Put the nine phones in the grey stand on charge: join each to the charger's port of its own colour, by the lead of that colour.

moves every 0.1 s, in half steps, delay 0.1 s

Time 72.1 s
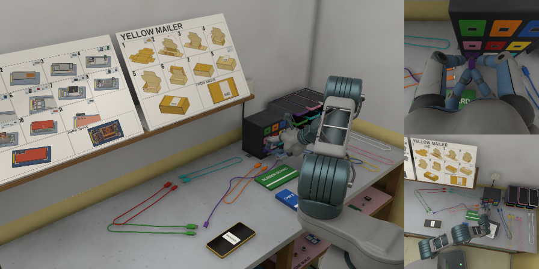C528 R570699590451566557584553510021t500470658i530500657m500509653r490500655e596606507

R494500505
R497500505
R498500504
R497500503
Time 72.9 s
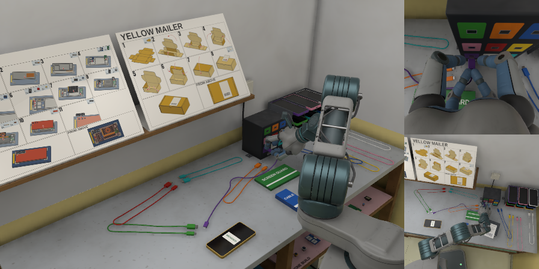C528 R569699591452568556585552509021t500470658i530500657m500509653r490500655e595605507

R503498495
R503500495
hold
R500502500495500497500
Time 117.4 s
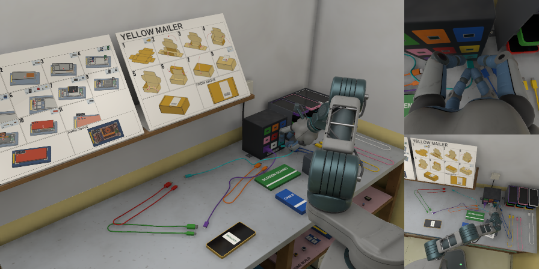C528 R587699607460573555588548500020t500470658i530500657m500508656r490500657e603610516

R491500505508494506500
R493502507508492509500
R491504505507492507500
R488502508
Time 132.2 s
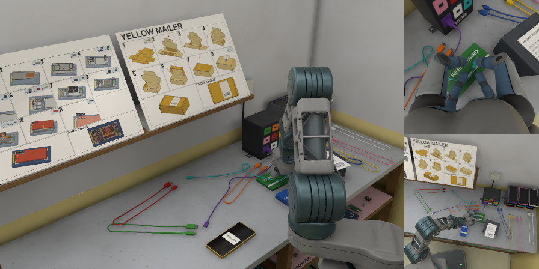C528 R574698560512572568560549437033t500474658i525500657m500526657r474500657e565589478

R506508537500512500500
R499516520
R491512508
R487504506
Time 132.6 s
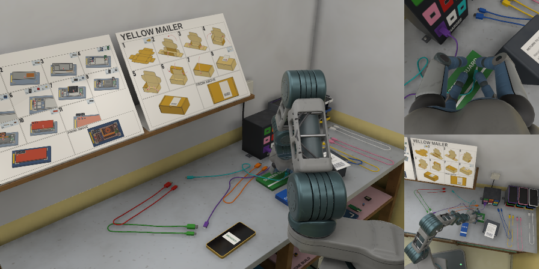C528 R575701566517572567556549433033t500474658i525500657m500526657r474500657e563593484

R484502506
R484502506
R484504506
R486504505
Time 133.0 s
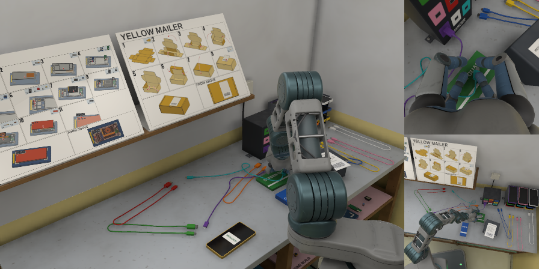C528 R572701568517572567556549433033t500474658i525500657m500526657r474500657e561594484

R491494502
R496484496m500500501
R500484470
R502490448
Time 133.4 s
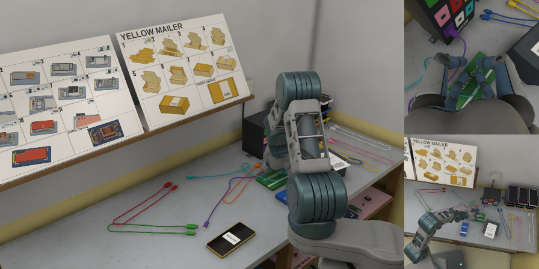C528 R570699567517572567556549433033t500474658i525500657m500526658r474500657e559593484

R502494442
R503496449
R502500463m500500499
R501500477
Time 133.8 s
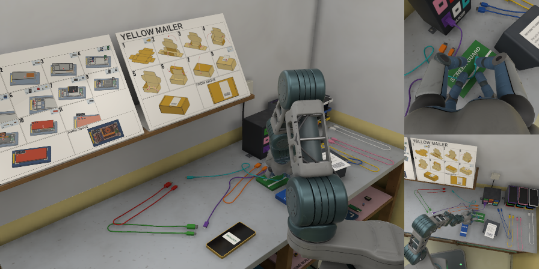C528 R571698556517572567556549433033t500474658i525500657m500526658r474500657e559590476

hold
hold
hold
Rt500496500i491500501m500492501r508500501
hold
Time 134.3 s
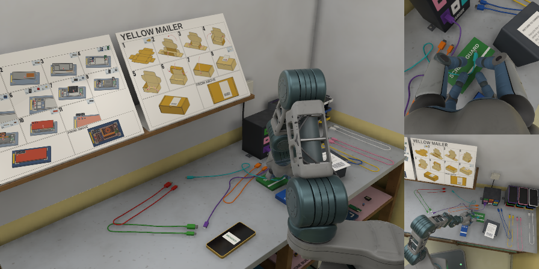C528 R571698554517572567556549433033t500474658i525500657m500526657r474500657e559589475

Rt500496500i491500501m500493500r507500500
Ri491500500
Ri492500499
hold
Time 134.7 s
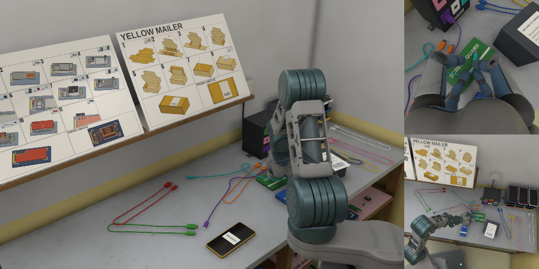C528 R571698554517572567556549433030t500469658i513500658m500518658r482500658e559589475

hold
hold
hold
R509512513500506500500
R518522527500510500500
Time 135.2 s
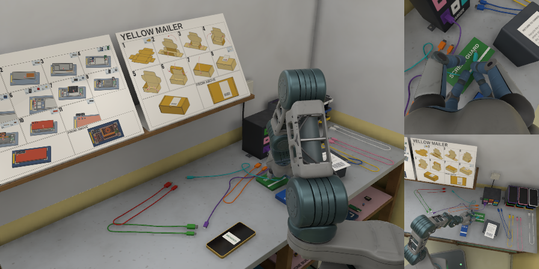C528 R571698554517572567555549433030t500469658i510500657m500518657r482500657e559590476

R518528527501508499500
R510526518501506499500
R501520510
R495514507
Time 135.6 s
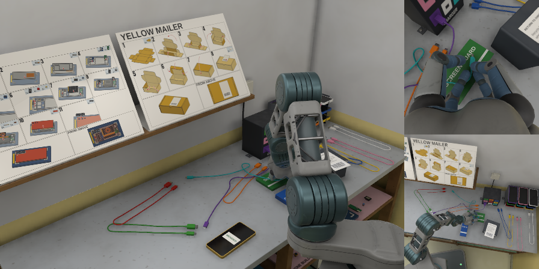C528 R574704559521572566552549430030t500469658i510500657m500518657r482500657e559594481

R491510505
R488510505i500500501
R495512510
R501510513m500502501r498500501
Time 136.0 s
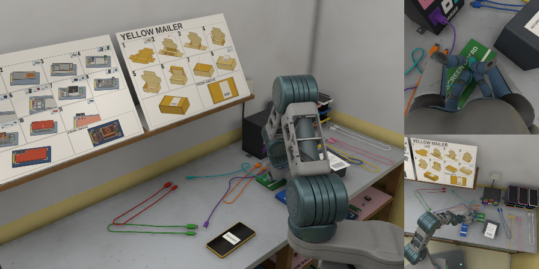C528 R573705560522572566552549430028t500469658i510500657m500516657r484500657e557596483

Rm500505503r494500503
Ri499500499m500508505r491500505
Ri499500498m500511505r488500505
Rm500513506r487500506
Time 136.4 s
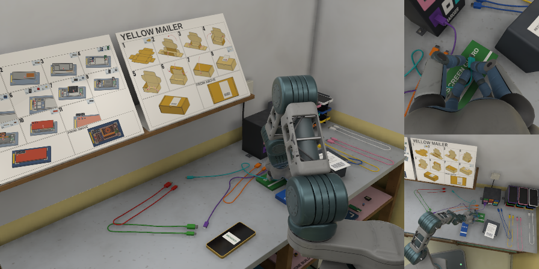C528 R573706562522571567552550430027t500469658i510500658m500515656r485500656e557596484

Ri500500499m500515506r485500506
hold
hold
hold
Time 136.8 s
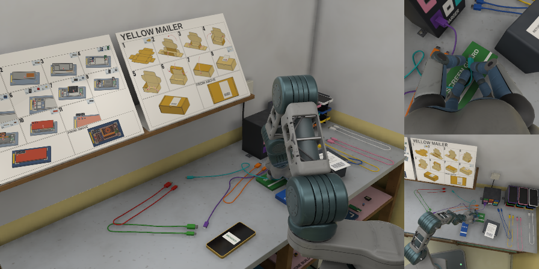C528 R573705562522571567552550430029t500469658i509500656m500517658r482500658e557596484

hold
Ri505500501m500501499r500500499
Ri509500500m500501498r499500498
Ri509500500m500503498r499500497
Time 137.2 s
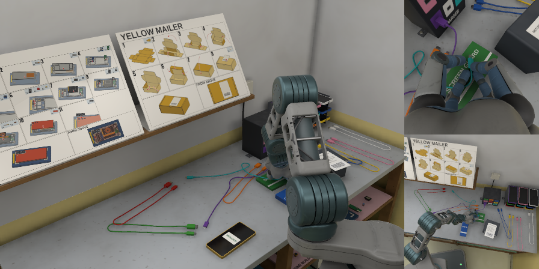C528 R573705562522571567552550430029t500469658i510500657m500517658r482500658e557596484

Ri509500500m500505499r496500499
Ri511500501m500508502r493500502
Ri510500501m500510505r491500505
Rm500506505r495500505
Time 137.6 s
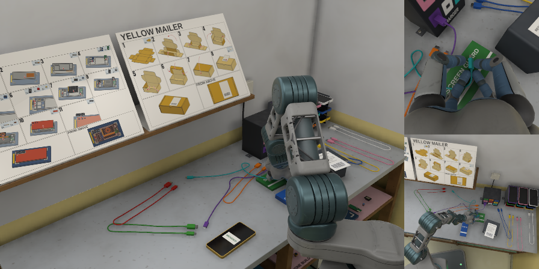C528 R573706562522571567552550430027t500469658i521500657m500516654r484500654e557597485

hold
hold
hold
R501508501
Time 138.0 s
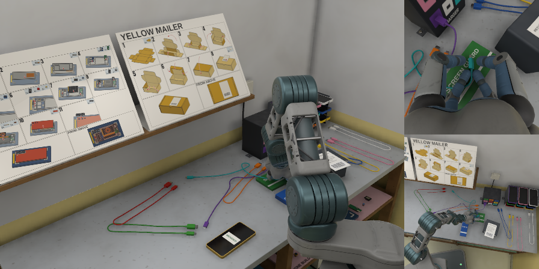C528 R573706562521571567552550430028t500469658i528500658m500516656r484500657e557596484

R501506504
R501506507
R499506508
hold
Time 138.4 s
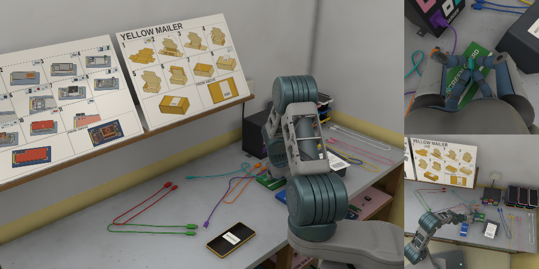C528 R573705563521572566552549430028t500469658i528500658m500516656r484500657e558596485

R500508503
hold
hold
hold
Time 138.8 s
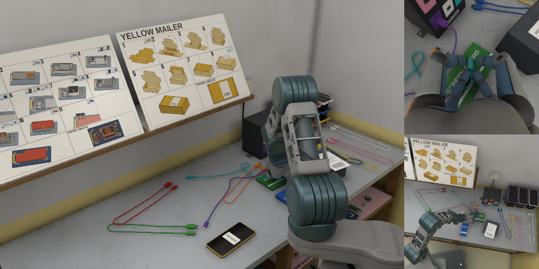C528 R573705563522571567552550430028t500469658i528500658m500516656r484500657e558597485

Ri491500501m500502502r497500501
Rm500504503r495500502
Ri491500501m500505504r493500503
Ri488500498m500508504r491500503
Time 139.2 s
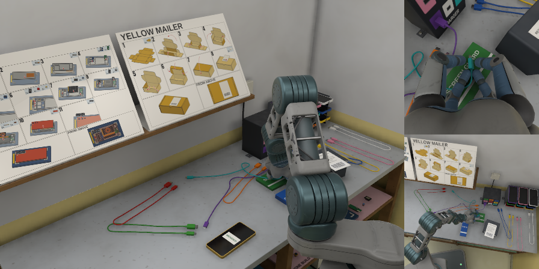C528 R573706563522571567552550430027t500469658i521500659m500516657r484500657e558597485

Ri486500496m500510504r489500504
Ri487500496m500513504r487500504
Rm500515504r486500505
hold
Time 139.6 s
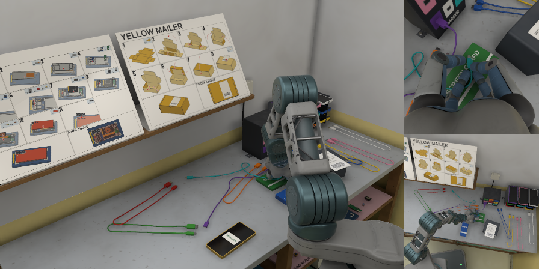C528 R573705563522571567552550430028t500469658i508500656m500517657r483500657e558597485

hold
hold
hold
Rm500498500r501500500
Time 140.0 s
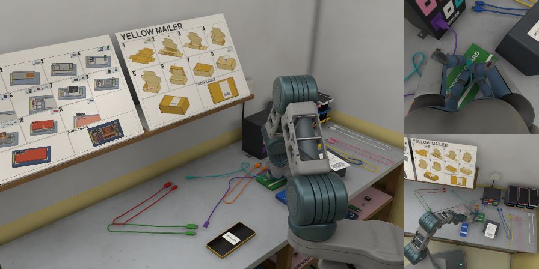C528 R573705564522571567552550430031t500469658i505500655m500519658r481500658e558596485

hold
R500510497m500499500
R500506497t500502500m500502501r498500501
R501502499t500505500m500503501
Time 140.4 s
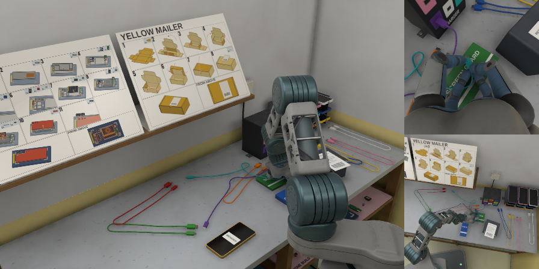C528 R573705563521571567552550430028t500469658i505500655m500516657r484500657e558597485

R500500500t500507500
R499496499
R499492499497500500500
R499488499491500502500i501500500m500503500r497500500
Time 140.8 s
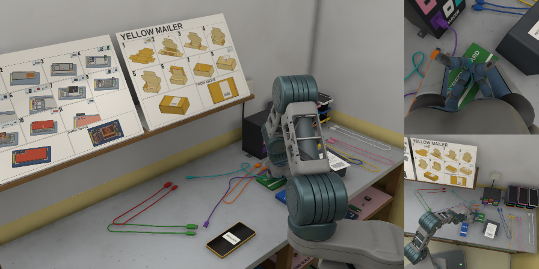C528 R573705563521572566552549430023t500476658i505500655m500518657r482500658e558596484

R500488500484500506500i515500502m500505500r495500500
R503490500477500507500i516500502m500504500
R500490500475500508500i514500502
R499490499480500507500i508500501
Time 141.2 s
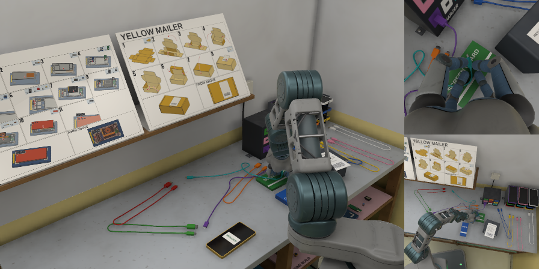C528 R573703563519580556550542424027t500477658i517500656m500522657r478500658e560593484

R499492499486500505500
R500496500490500504500
R500498500494500502500
R500498500
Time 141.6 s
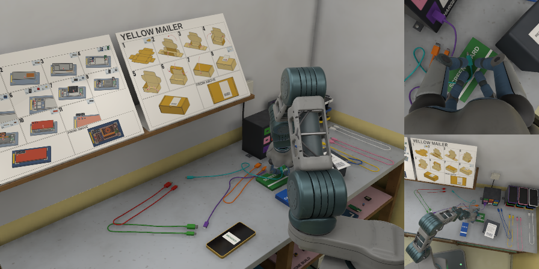C528 R572702562516586548548536420027t500477658i522500657m500523658r477500658e562591484

hold
hold
hold
Rt500493500i491500500m500495500r505500500
hold
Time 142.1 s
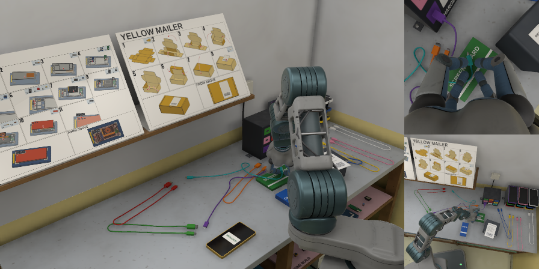C528 R572701562515587548548535420027t500477658i522500657m500523658r477500658e562591484

Ri491500500
Ri494500500
Ri497500500
hold
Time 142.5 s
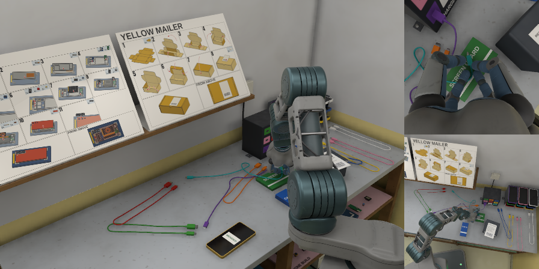C528 R572701562515587548548535420029t500470658i513500657m500518658r482500658e562591484

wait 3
R501500501499490501500
R503502503497480500500
R504502504497472500500
R502504506499466501500
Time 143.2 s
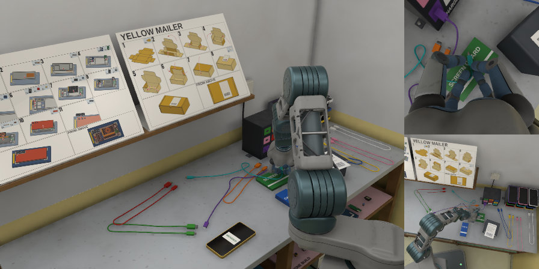C528 R573702563512587548554535423029t500470658i512500657m500518658r482500658e564590484

R504504504499464501500
R505504506497466500500
R504504504496470501500
R501504504497474503500
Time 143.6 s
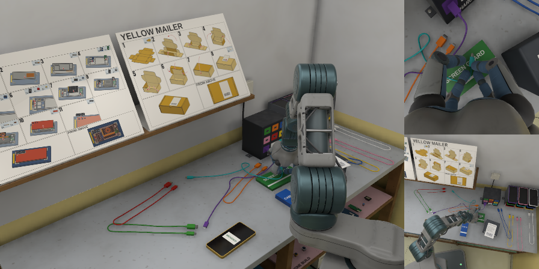C528 R573702564500588548571533438029t500470658i512500657m500518658r482500658e570589486

R500508503499484501500
R496512501
R490508501
R489506502500500500500
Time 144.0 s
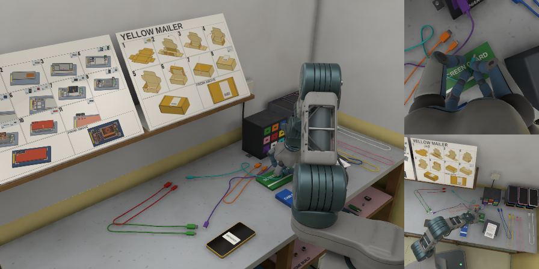C528 R573704564494588546578533447029t500470658i512500657m500518658r482500658e573590489

R489508502i500500501
R489506502
R490508501
R493510501i499500500
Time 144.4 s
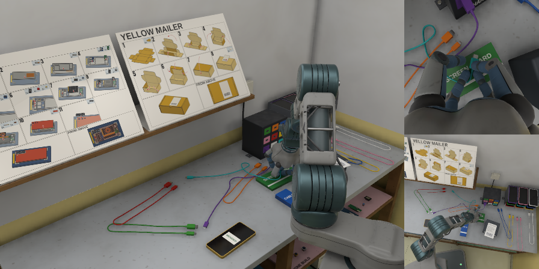C528 R570705565494588546578533447029t500470658i512500658m500518658r482500658e572591490

Ri499500499
Rm500502501r498500501
Rr497500501
R499508499m500504502r496500502
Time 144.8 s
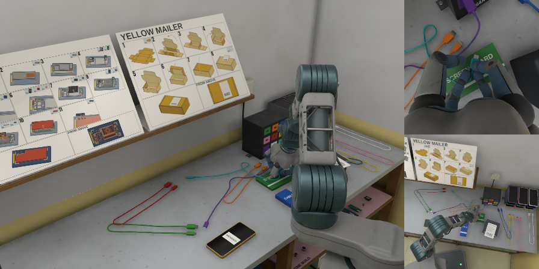C528 R570705565494588547578533447028t500470658i512500657m500517657r483500657e572591490

Rr495500502
Rm500505502r494500502
hold
Rm500491500r509500500
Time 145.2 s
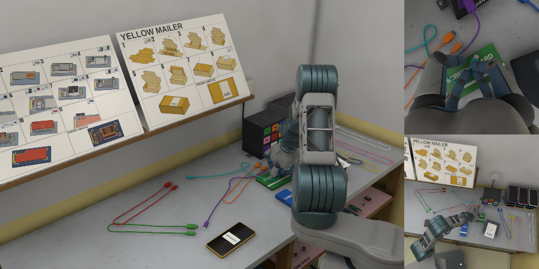C528 R570705565494588547578533447028t500470658i512500657m500517657r483500657e572591490

Ri500500501
Rm500491500r509500500
Rm500491499r509500499
Rm500490499r511500498
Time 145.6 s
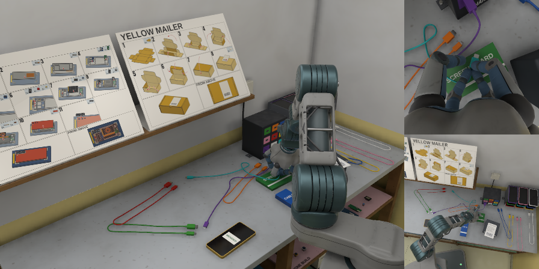C528 R570706565494588547578533447023t500470658i512500658m500512658r488500658e572591490

Ri498500499m500488497r512500496
hold
hold
Ri499500499m500506500r497500499
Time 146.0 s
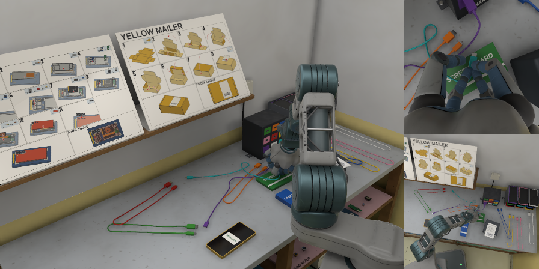C528 R570705565494588547578533447022t500470658i513500658m500510661r489500660e572591490

Rm500509501r492500500
Rm500509501r491500501
Rm500509500r492500500
Rm500507500r496500499
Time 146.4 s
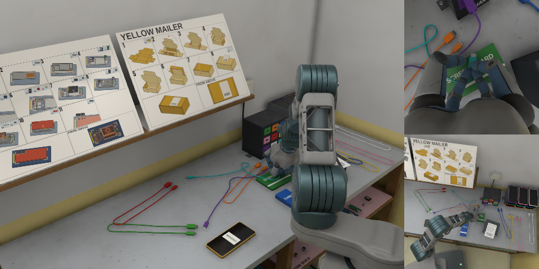C528 R569705565494588547578533448023t500470658i512500658m500512659r487500659e572591490

Rm500503499r500500499
Rm500499500r504500499
Rm500495501r508500500
R500506497500502500500i498500499m500491499r509500499
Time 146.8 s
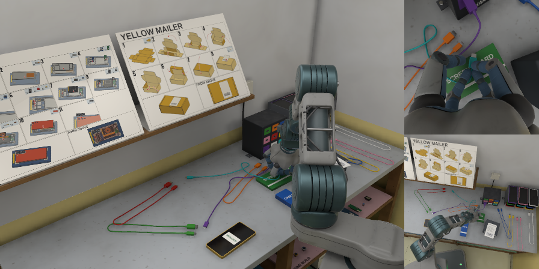C528 R569706565494588547578533448025t500470658i512500658m500514657r487500657e572591490

R500506497507506502500
R501508499513510502500i499500500m500496499r503500499
R500510500514512501500m500494498r505500498
R500510500516512500500m500493497r506500496
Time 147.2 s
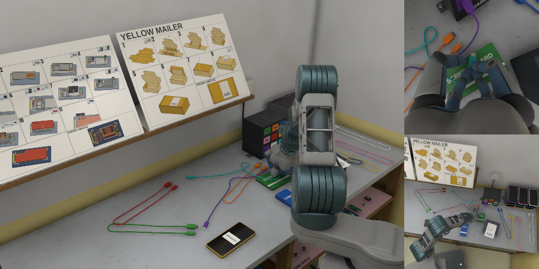C528 R570706565495586551576537446023t500470658i512500658m500511659r489500659e571591489

R500510500517514501500m500491495r507500495
R501510501517514501500m500490494r508500494
R501510501518514500500i499500499m500489493r509500494
R500510500516512500500m500488493r510500494
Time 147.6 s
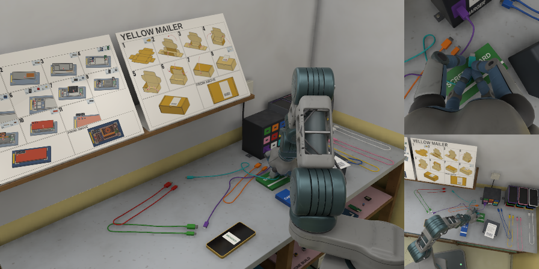C528 R570706565500579562571544444022t500470658i513500658m500511658r489500658e569593488

R500508500510508499500m500487493r511500494
Rm500485493r512500495
Rm500485494r513500495
R500500500m500486495r512500497
